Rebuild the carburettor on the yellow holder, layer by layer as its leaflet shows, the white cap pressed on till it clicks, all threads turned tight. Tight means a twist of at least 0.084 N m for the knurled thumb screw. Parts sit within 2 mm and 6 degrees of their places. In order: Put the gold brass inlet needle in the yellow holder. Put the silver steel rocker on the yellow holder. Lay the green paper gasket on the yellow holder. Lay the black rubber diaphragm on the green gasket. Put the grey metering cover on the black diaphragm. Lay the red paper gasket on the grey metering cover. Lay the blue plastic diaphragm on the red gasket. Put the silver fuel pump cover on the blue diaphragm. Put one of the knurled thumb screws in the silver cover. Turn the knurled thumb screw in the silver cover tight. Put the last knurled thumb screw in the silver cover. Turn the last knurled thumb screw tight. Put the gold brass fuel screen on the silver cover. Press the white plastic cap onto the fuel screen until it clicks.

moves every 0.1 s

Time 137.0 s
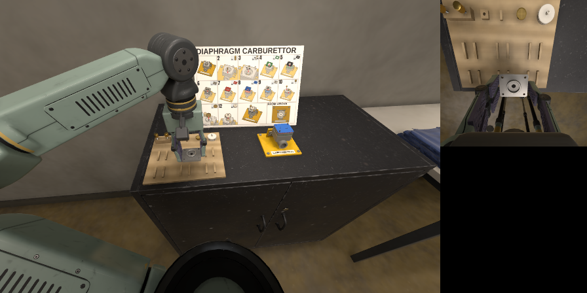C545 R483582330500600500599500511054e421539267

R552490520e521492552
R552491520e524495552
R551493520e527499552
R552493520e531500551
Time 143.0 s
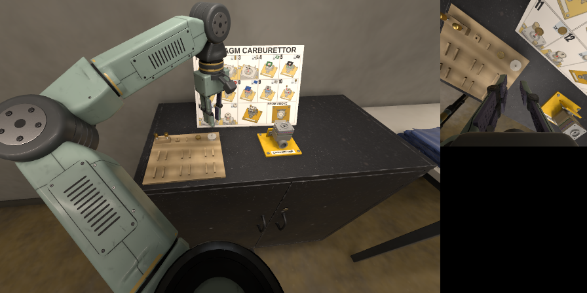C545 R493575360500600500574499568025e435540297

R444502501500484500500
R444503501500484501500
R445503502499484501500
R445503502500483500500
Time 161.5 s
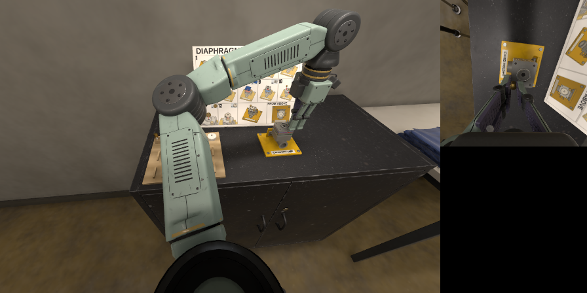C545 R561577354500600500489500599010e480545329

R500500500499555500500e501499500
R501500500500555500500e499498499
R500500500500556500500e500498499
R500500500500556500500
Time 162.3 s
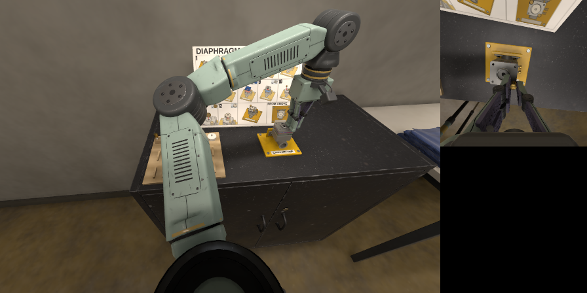C545 R561577354500600500599500511010e480546329

R500500500500555500500
R500500500500555500500e500495498
R500499500500555501500e501497499
R500499500500555500500
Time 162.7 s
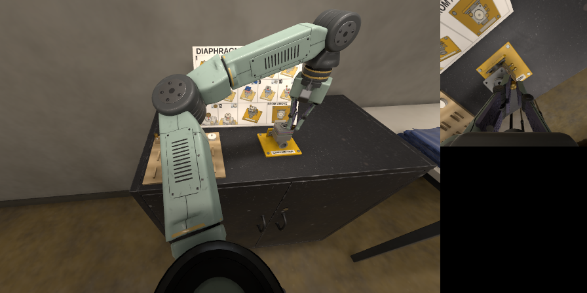C545 R561577354500600500579500438010e480545329

R500499500500544500500
R500499500500524500500
hold
hold
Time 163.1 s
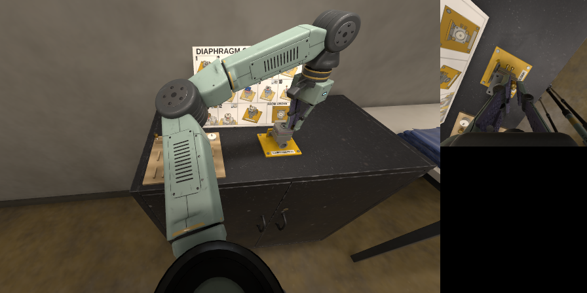C545 R561577354500600500556500417010e480548330

hold
R500499500500499500510
R500499500500500500509
R500500500500500500500
hold
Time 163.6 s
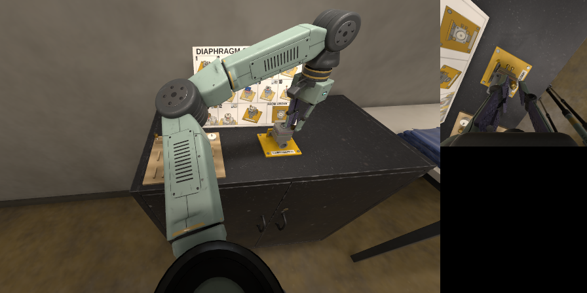C545 R561577354500600500556500417019e480548330

R500501500500488500500
R500500500500467500500
R500500500500451500500
R500500500500445500500
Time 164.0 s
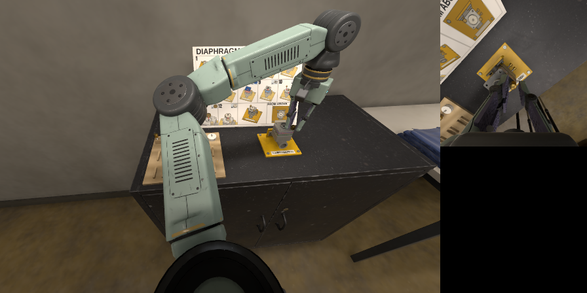C545 R561577354500600500583500445019e480545329

R500500500500444500500e497482491
R500500501500444500500
R500500501500445500500
R500500500501446500500e499489494
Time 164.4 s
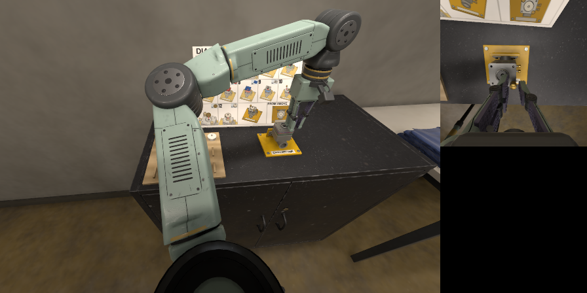C545 R561577354499600500598501520019e479538325

R500500500501444500500e499495497
R500500500500445499500e499500500
R500500501500445499500e499501501
R499500500500445500500
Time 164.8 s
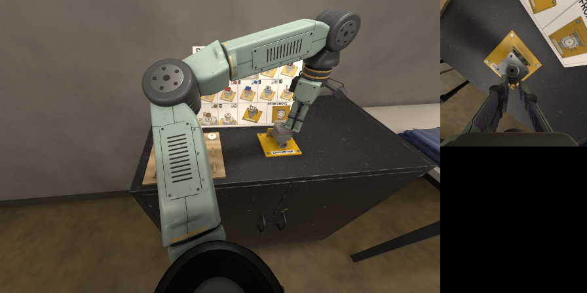C545 R561577354500600500554500584019e479537325

R499500500500446500500e500500500
R499499500500444500500e500500500
R500500500500444500500e500506503
R500500500501444500500
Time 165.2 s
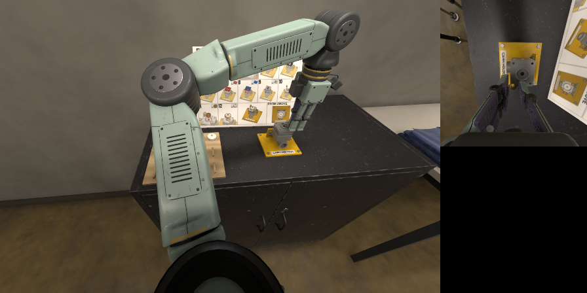C545 R561577354500600500489500599019e478537324

R500500500500445500500e500500500
R499500500500445500500e500498499
R500501500500444500500e500504502
R500500500500446500500e500500500
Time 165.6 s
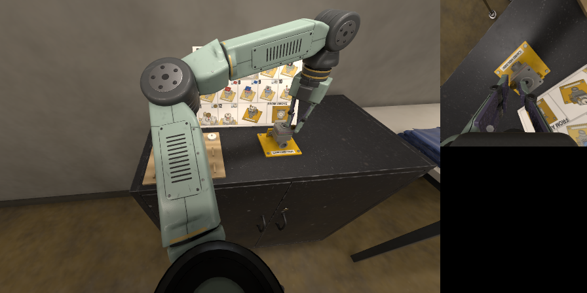C545 R561577354500600500416500554019e478536324

R500500499500445500500e500503501
R499500500500444500500e500499499
R500500499500445500500e500498499
R500500500500445500500e500498500
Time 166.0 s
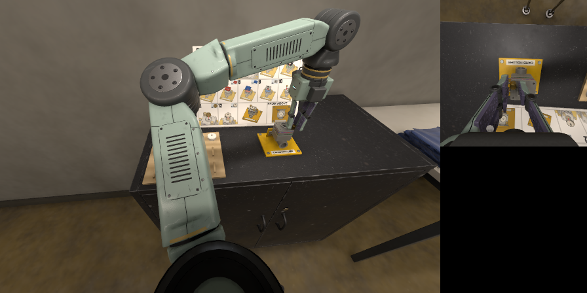C545 R561577354500600500402500478019e478536324

R500500499500446500500e501500501
R500500500500444500500e501501501
R500500500500445500500
R501500500500445500500e501497499
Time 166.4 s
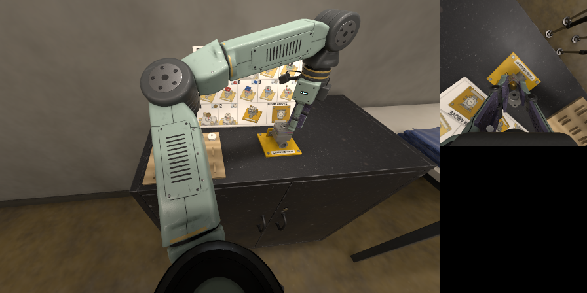C545 R561577354500600500445500416019e478535324

R500500500500456501500e501502501
R501501500500478500500
R500500500
hold
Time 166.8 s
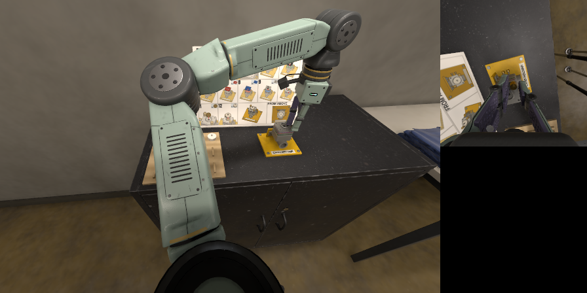C545 R561577354500600500483500402019e478536324

hold
R500500500500500500481
hold
hold
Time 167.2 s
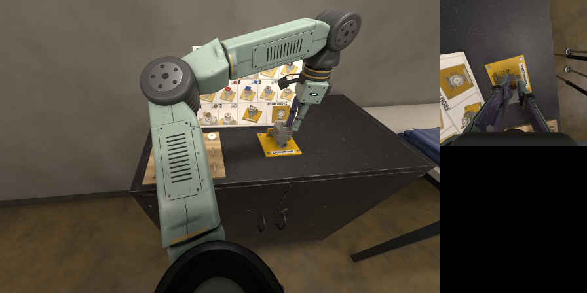C545 R561577354500600500483500402012e478536324

hold
hold
hold
R500500500500512500500
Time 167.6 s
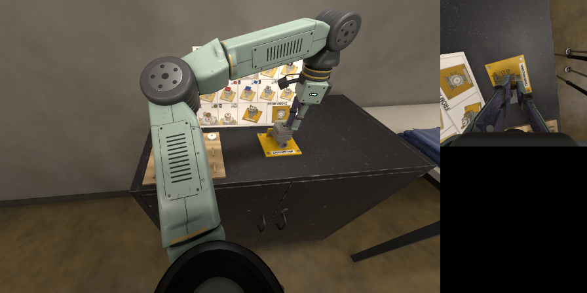C545 R561577354500600500481500402010e478536324

R500500500500533500500
R500500500500549500500
R500500500500554500500
R500500500500555500500e503519510
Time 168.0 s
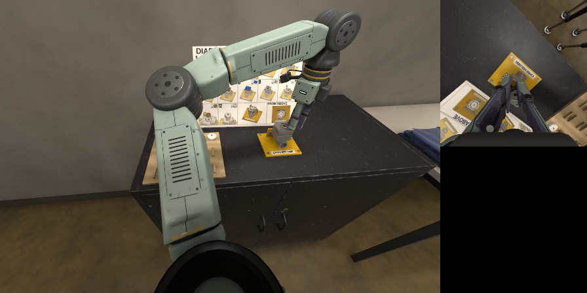C545 R561577354500600500424500435010e479540326

R500500500499556500500
R500500500499556500500e503511505
R500500500500556500500e501502501
R500500500500555500500
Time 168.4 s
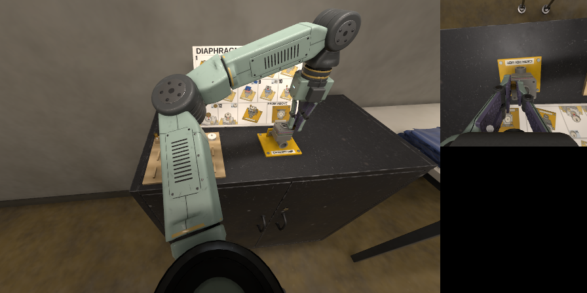C545 R561577354499600500400499508010e479545329

R500500500500556500500e500499500
R500500500499556500500e499499499
R500500500499555500500e500498499
R500500500500555500500e500498499
